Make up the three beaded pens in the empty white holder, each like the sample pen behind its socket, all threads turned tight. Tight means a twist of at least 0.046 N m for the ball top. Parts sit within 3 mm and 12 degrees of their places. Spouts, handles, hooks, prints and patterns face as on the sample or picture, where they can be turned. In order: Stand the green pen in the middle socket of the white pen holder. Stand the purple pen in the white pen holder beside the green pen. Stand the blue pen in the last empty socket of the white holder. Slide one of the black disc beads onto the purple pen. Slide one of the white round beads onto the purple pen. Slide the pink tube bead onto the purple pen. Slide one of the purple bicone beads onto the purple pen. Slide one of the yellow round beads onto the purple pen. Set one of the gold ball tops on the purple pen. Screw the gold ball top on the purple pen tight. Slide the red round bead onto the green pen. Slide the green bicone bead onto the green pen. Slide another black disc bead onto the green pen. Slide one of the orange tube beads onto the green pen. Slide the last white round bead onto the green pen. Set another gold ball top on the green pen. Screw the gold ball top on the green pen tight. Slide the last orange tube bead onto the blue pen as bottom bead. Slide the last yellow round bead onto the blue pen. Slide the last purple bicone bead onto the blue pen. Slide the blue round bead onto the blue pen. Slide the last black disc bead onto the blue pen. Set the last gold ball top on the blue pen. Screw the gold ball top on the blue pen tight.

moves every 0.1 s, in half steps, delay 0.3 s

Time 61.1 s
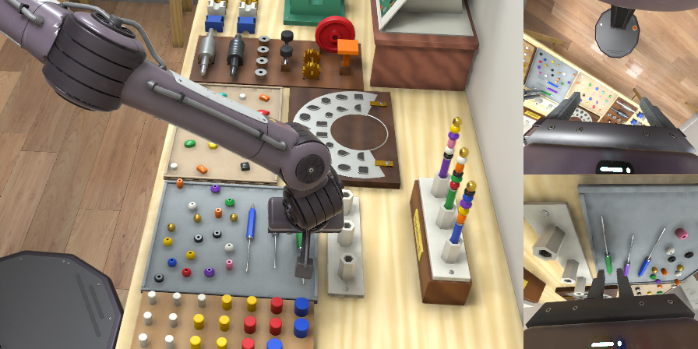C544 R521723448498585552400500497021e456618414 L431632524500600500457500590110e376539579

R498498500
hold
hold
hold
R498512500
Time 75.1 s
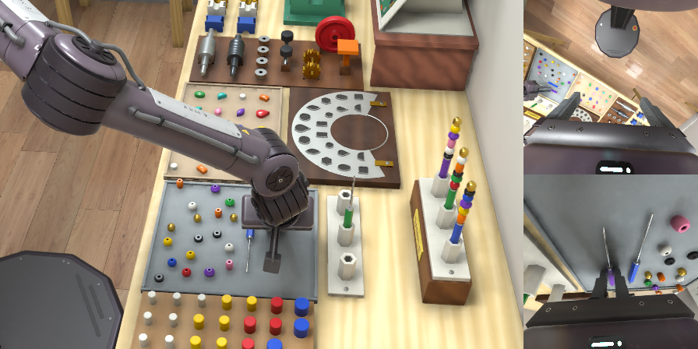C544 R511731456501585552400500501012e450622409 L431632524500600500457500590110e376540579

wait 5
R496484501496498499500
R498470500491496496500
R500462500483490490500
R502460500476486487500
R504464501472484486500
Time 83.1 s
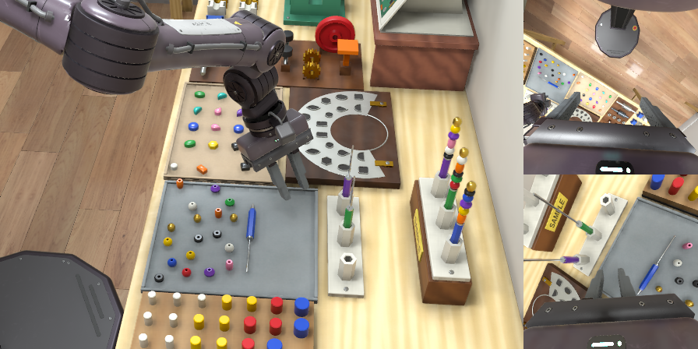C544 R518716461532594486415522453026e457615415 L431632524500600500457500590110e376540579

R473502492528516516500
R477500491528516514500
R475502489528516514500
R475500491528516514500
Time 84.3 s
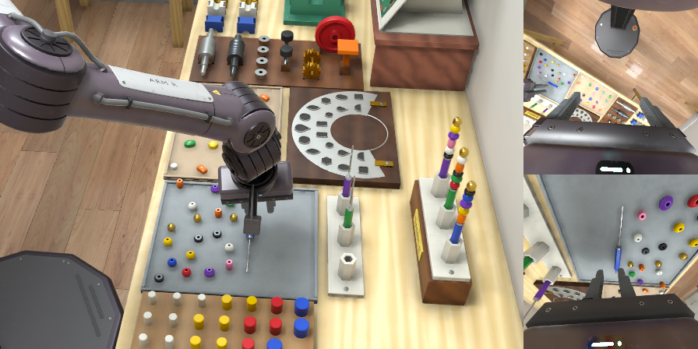C544 R503720454505590543400506499026e441614399 L431632524500600500457500590110e376540579

hold
R496500501
hold
hold
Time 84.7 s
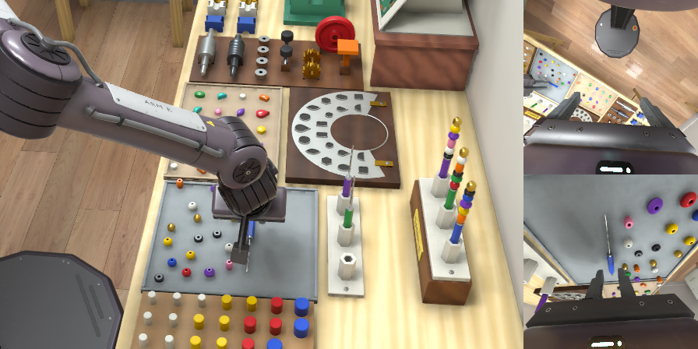C544 R501723453502585552400500505026e441615399 L431632524500600500457500590110e376540579

hold
hold
R499512502
R499526502
R497530503
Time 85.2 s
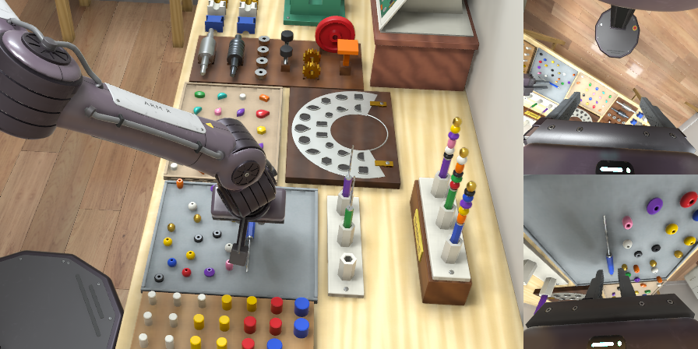C544 R501724453503585552400500505026e441615399 L431632524500600500457500590110e376540579

R498526500
R496514501
hold
hold
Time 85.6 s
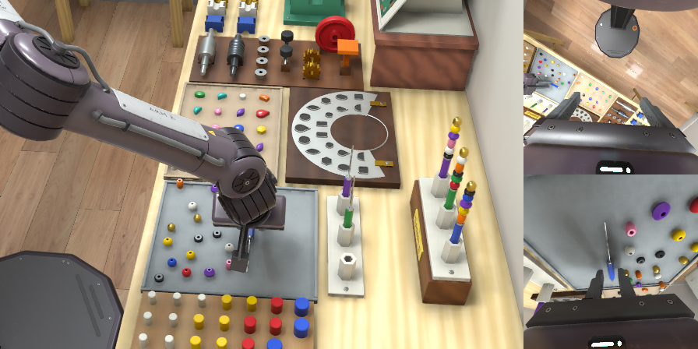C544 R501730454502585552400500505026e443618402 L431632524500600500457500590110e376540579

R498498500500500498482
hold
hold
hold
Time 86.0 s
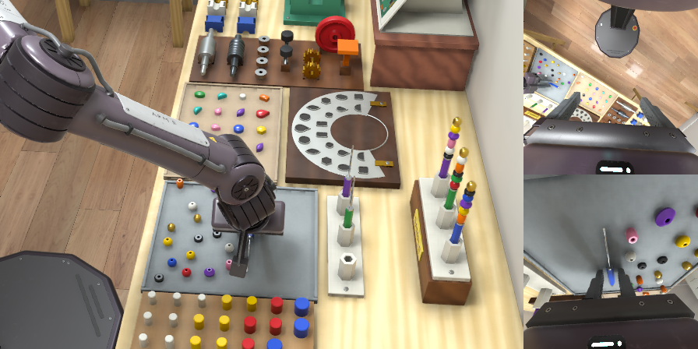C544 R501731453503585552400500505026e443618402 L431632524500600500457500590110e376540579

hold
hold
hold
hold
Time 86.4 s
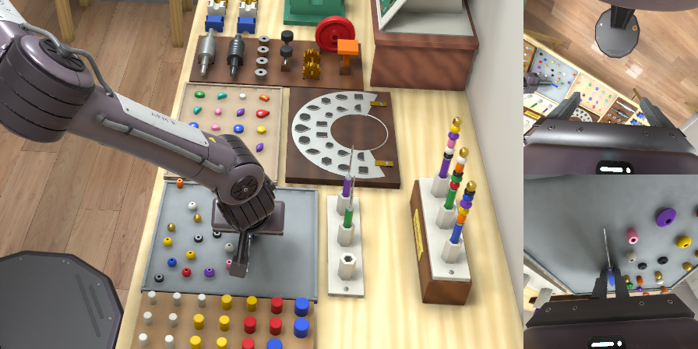C544 R501731453503585552400500505012e443618402 L431632524500600500457500590110e376540579

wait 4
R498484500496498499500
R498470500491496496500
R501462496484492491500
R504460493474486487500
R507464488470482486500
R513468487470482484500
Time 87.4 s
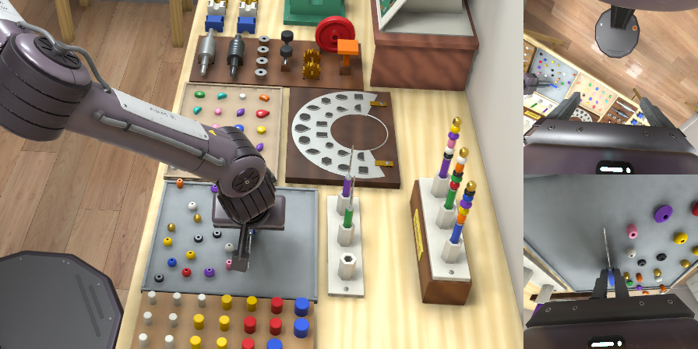C544 R501726453504589546400504502012e442615400 L431632524500600500457500590110e376540579

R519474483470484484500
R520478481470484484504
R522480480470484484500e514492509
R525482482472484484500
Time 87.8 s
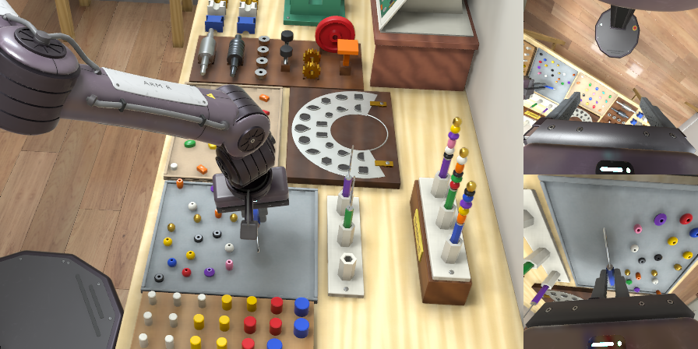C544 R505719450510596526402514486013e441613399 L431632524500600500457500590110e376540579

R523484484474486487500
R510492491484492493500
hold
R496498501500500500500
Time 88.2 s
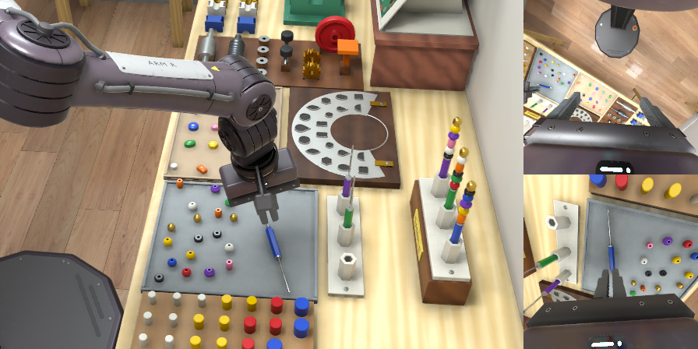C544 R510716446519598508406520472007e444612401 L431632524500600500457500590110e376540579

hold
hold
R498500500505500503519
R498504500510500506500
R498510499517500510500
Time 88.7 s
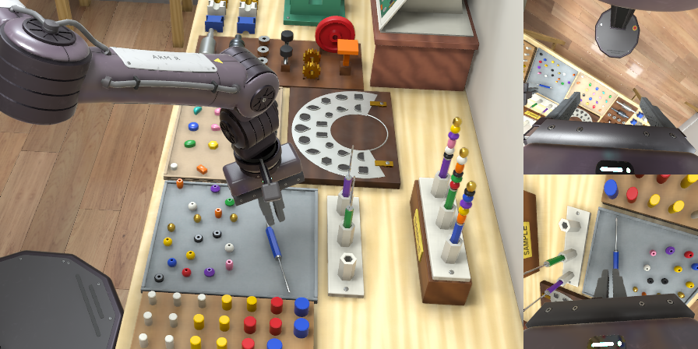C544 R511715445520598505407520469007e444612401 L431632524500600500457500590110e376540579

R498514499522502515500
R497516497525502519500
R498514499527500520500
R498514499529502520500
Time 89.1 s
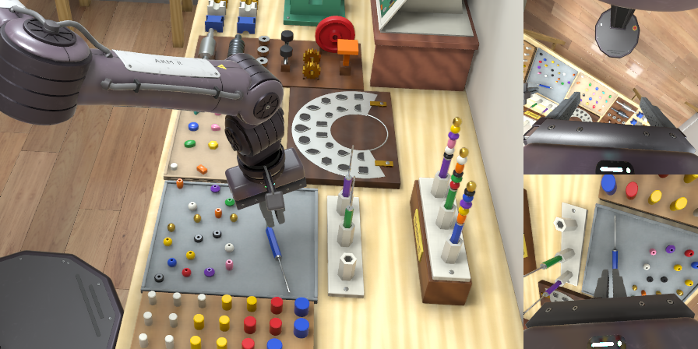C544 R511717445514598514406517472010e445613402 L431632524500600500457500590110e376540579

R498514499527502518500
R497512497526500516500
R497510497524500517500
R498506499520502514500
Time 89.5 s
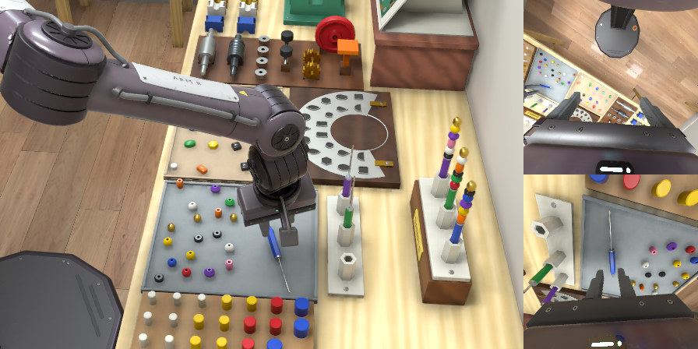C544 R511721444499594534403508475026e449616406 L431632524500600500457500590110e376540579

R496502501512502507500
R496500501505500503500
hold
R496498501500500500500
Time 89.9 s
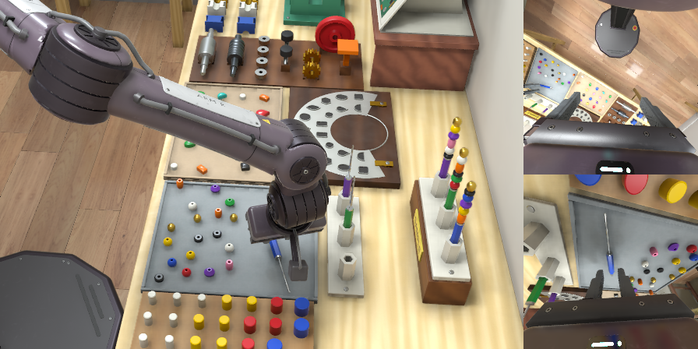C544 R511723443488586550403500477026e453620412 L431632524500600500457500590110e376540579

hold
hold
hold
R496512501
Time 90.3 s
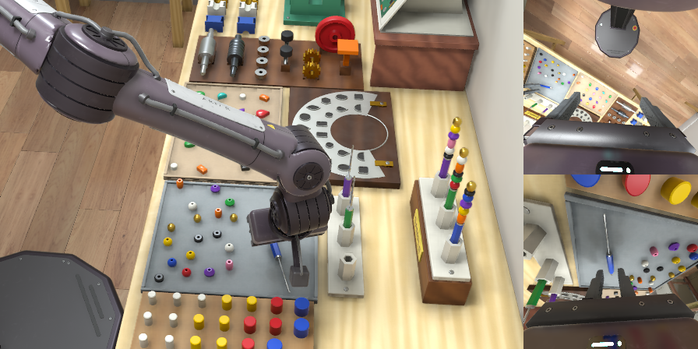C544 R511723443488585551403500477026e454621412 L431632524500600500457500590110e376540579

R496526501
R496530501
R498526499
R498514500
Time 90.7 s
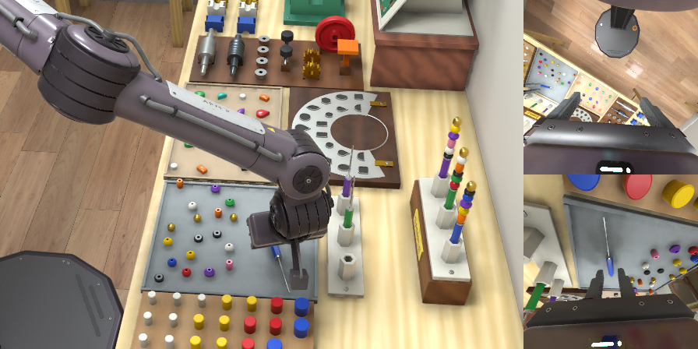C544 R511728443488585551403500477026e454622414 L431632524500600500457500590110e376540579

R496504501
hold
R496496501500500500483
hold
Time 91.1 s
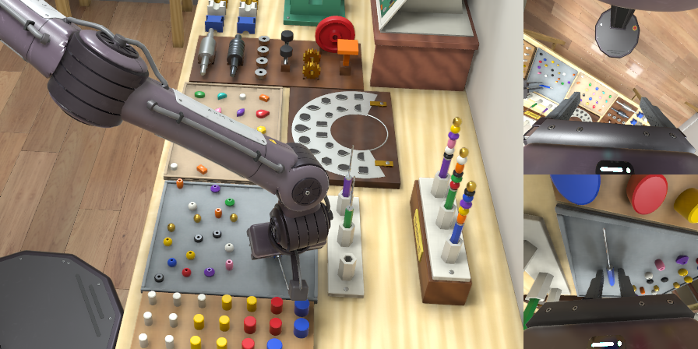C544 R511731443488585551403500477026e455625416 L431632524500600500457500590110e376540579

hold
hold
hold
hold
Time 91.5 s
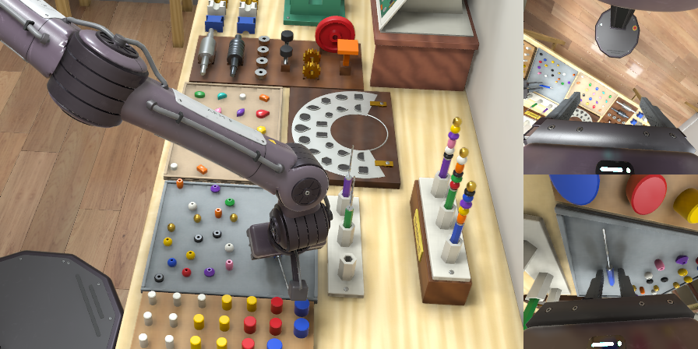C544 R511731443488585551403500477012e455625416 L431632524500600500457500590110e376540579

R496498501500502500496
hold
hold
hold
hold
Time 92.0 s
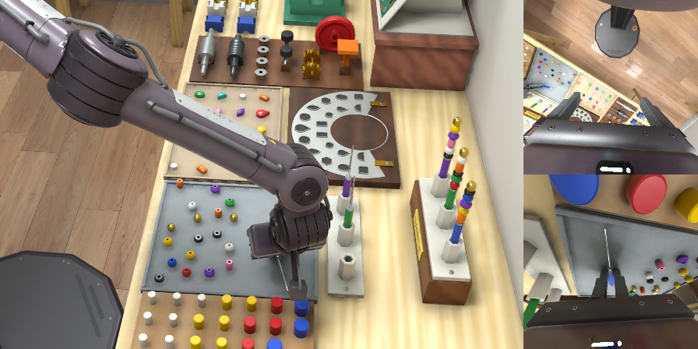C544 R511731443488585551403500477012e455625416 L431632524500600500457500590110e376540579

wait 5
R494486499497498497500
R496472499492496494500
R501462496485492489500
R501460496478490485500
R505464495474488484500
R508470492473488482500
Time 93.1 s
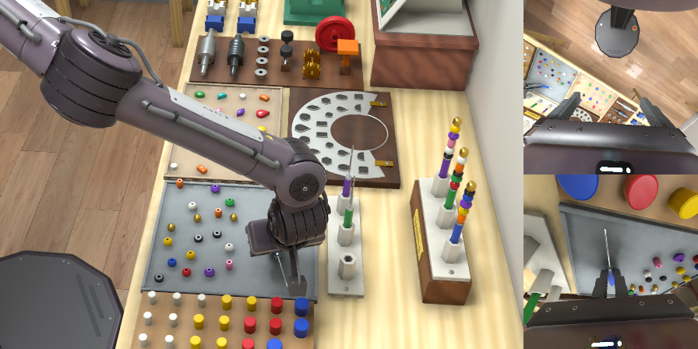C544 R511726442491589545403503474012e453620411 L431632524500600500457500590110e376540579

R512474491473488482500
R514476491473488482500
R514478491473488482500
R514480491473488480500
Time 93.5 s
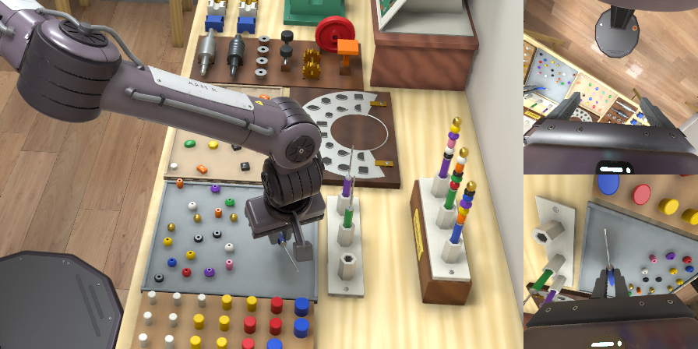C544 R514719440500597526407510464012e449615406 L431632524500600500457500590110e376540579

R516480490473488480500
R516480490473488482500
R516482490473488482500e505490503
R516482490473488482500
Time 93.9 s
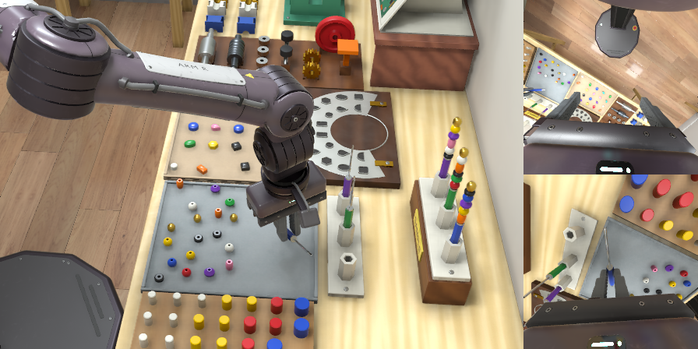C544 R517716438512599508412514454012e448613405 L431632524500600500457500590110e376540579

R517480492473488482500
R514480491473488482500
R516480490473488480500
R517478492473488480500
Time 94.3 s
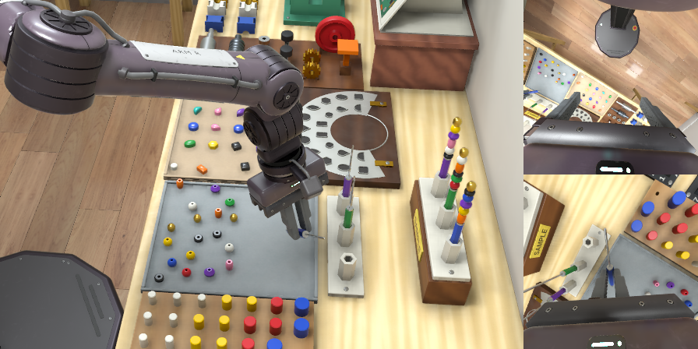C544 R522711435528595487420515442012e448611405 L431632524500600500457500590110e376540579

R517478492473488482500
R519480492473488482500
R519482492473488482500
R519482494473488482500
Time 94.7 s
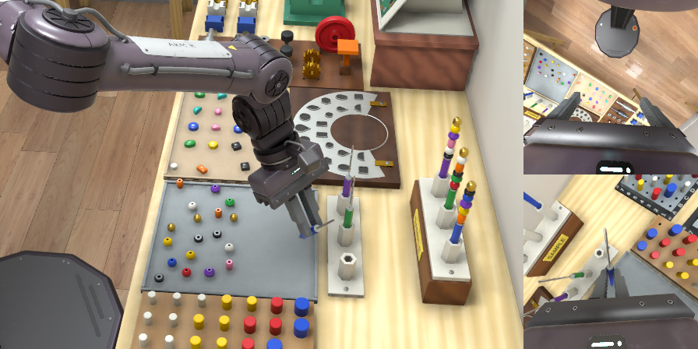C544 R526707433543586472429513431012e449611406 L431632524500600500457500590110e376540579

R521484493475488479500
R523488495475486479500
R527494494473488482500
R528498496476490483500e522504526
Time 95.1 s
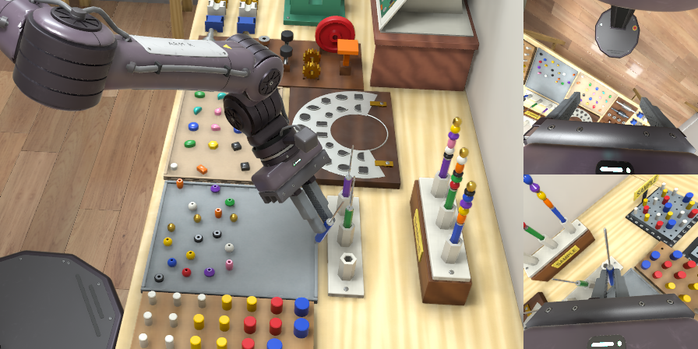C544 R532704431558571460437508423012e450612407 L431632524500600500457500590110e376540579

R522500499480490486500
R516500500488494491500
R506500499495498495500
hold
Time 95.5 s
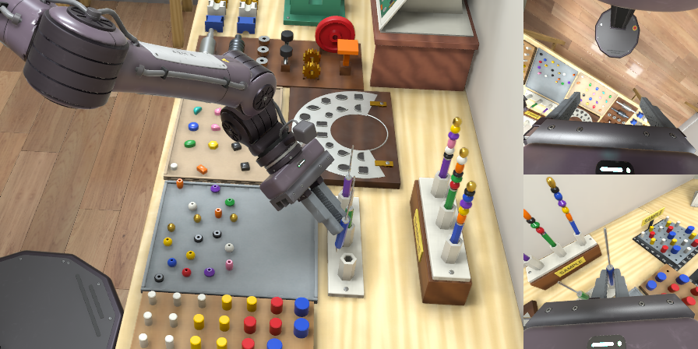C544 R537703430569557454444501417012e454613411 L431632524500600500457500590110e376540579

hold
hold
hold
hold
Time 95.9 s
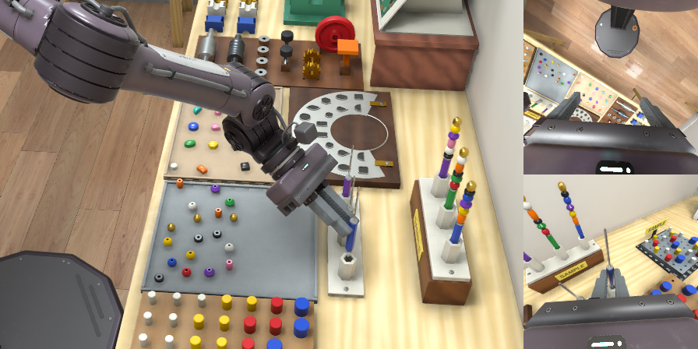C544 R539704430571553453445500416012e454613412 L431632524500600500457500590110e376540579

hold
R499504502498498500500
R500508502
R500512500500498498500
R498516500
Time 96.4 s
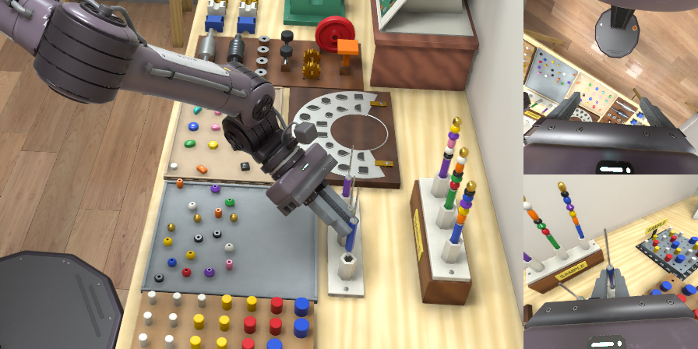C544 R539704430571553454446499416012e455614412 L431632524500600500457500590110e376540579

R496518501
R496518501
R498518500
R496520501
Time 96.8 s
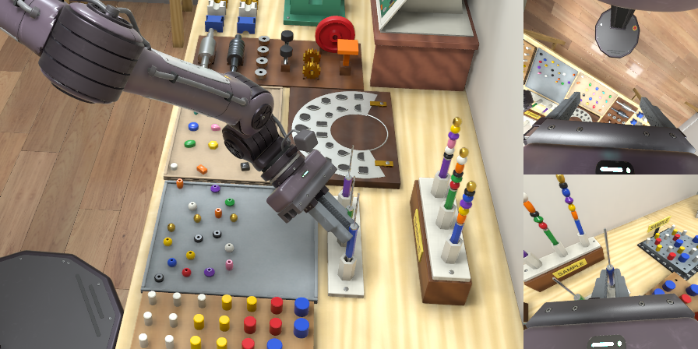C544 R540709430572552454446500416012e456615414 L431632524500600500457500590110e376540579

R497518503
R498518500
R498514500
R496508501
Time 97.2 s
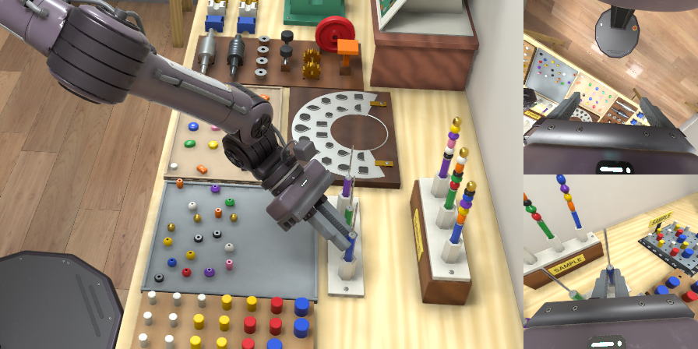C544 R540714430572552454446500416012e457617416 L431632524500600500457500590110e376540579

R496504501
hold
hold
hold
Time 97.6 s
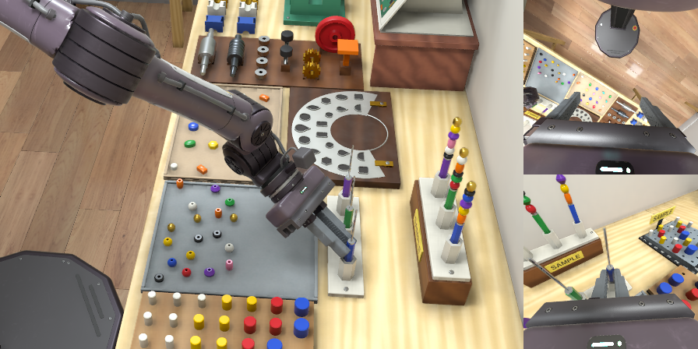C544 R540716430572552454446500416012e458618417 L431632524500600500457500590110e376540579

hold
R498498500500500500500
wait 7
R498498500500500500514
hold
hold
hold
hold
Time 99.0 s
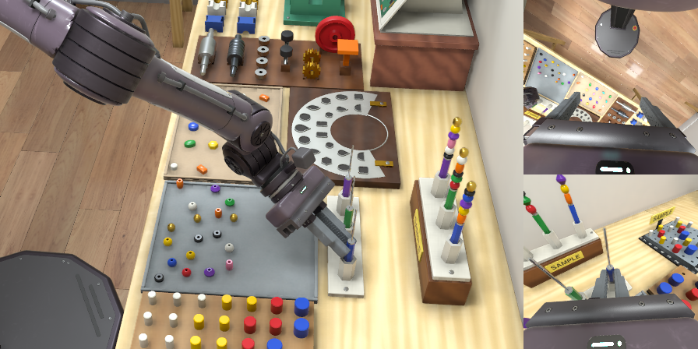C544 R540716430572552454446500416012e458618417 L431632524500600500457500590110e376540579

hold
R493494504
R482488510
R469482517502502501500
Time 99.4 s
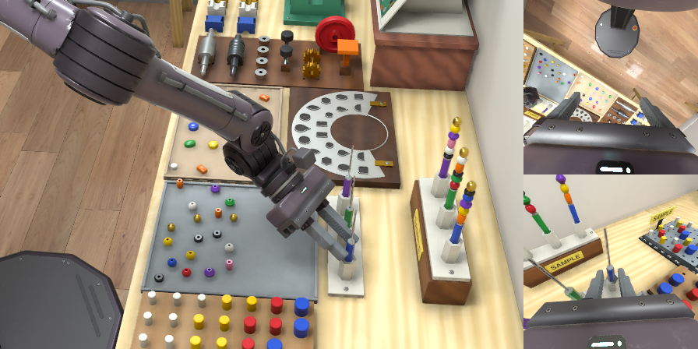C544 R540716430572552454446500416026e458618417 L431632524500600500457500590110e376540579

R454480523509512502500
R448482522515522503500
R455490517517526502500
R461500511519530502500
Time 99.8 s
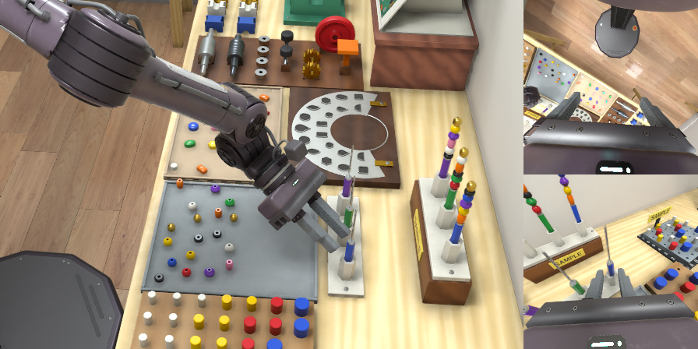C544 R533713433570554453443502418026e456618415 L431632524500600500457500590110e376540579

R465504510521530501500
R467504508521530501500
R466506506521530503500
R467506508521530503500
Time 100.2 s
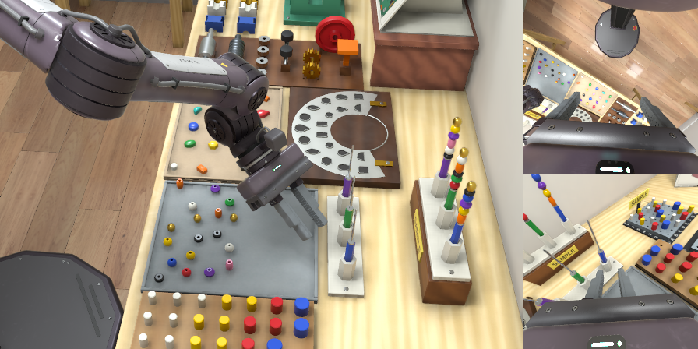C544 R525712437559562448427512433026e456623416 L431632524500600500457500590110e376540579

R467504510521530501500
R467504510519530502500
R467504510519530504500
R468504512521530503500
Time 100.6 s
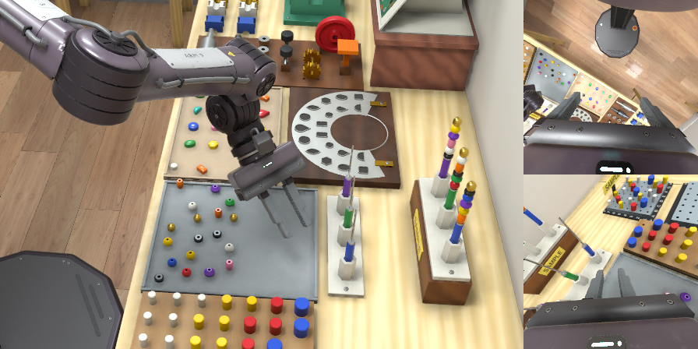C544 R517714438543573448412521457026e456625417 L431632524500600500457500590110e376540579

R468504512521530501500e502496500
R467506510521530501500e504486499
R468504512521530501500e503482497
R468504512521528501500e501482496
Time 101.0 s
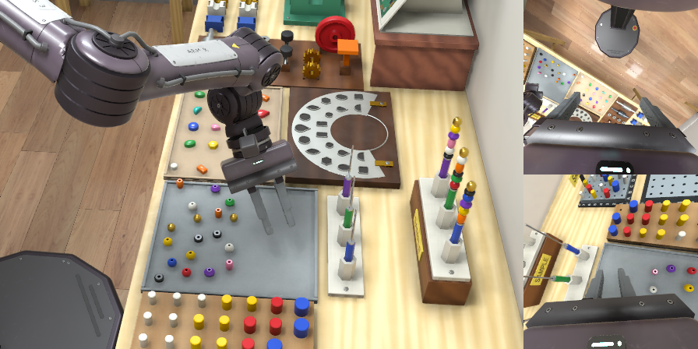C544 R510716441530582452405524482026e456626417 L431632524500600500457500590110e376540579

R468504512521528503500e499486494
R468504512521530503500e493494489
R470504511521530501500
R468504514521528501500
